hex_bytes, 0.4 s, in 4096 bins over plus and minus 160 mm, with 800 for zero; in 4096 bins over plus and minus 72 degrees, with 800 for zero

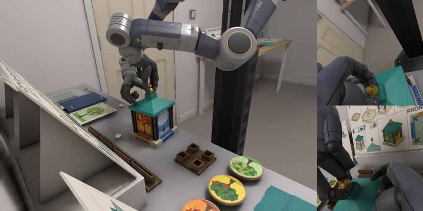R -73 278 668, 70 47 -54, -61 0 -79, 54, tips 18 -1 124, 16 94 125, 7 44 73, -10 41 65, -22 39 58. L -44 236 647, 1 100 0, -39 0 -92, 17, tips 14 -29 124, 24 -61 125, 6 -61 125, -10 -42 56, -22 -42 51. Base. Camera 1204, -3 42 91, 100 6 0

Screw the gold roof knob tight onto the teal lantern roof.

80080080080080080073A80080080080080080080080080080080080080080080080080780B800800800C9B8028A482781777882780379781E800800800800800800800800800
